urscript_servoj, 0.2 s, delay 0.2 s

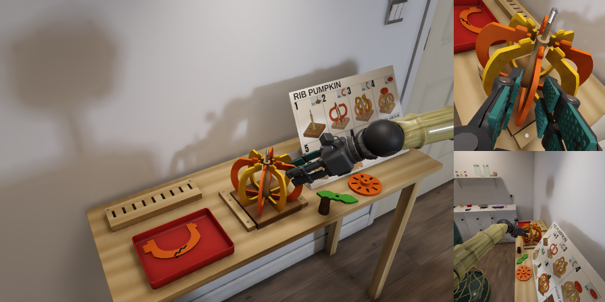R joints 117 58 69 127 68 37 45, 715 -98 133, 61 53 -58, 65 -76 0, 28. Torso joints 440. Camera 195 457 730, 69 -44 -58, -56 -83 -3
servoj([2.0448, 1.0073, 1.2052, 2.2235, 1.1816, 0.6532, 0.7805])
rq_move(191)
set_torso([0.440])

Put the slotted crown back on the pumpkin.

servoj([2.1050, 1.0829, 1.1987, 2.2703, 1.2626, 0.6863, 0.7209])
rq_move(162)
